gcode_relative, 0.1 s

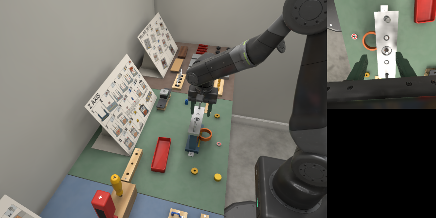R 425 -209 174, 0 0 -100, 100 5 0, 56. Base. Camera 382 483 811, 21 -71 -67, -96 -27 -2

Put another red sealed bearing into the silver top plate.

G91 G1 X-19.9 Y1.9 Z-1.9 A0.0 B0.0 C3.8 S55.5
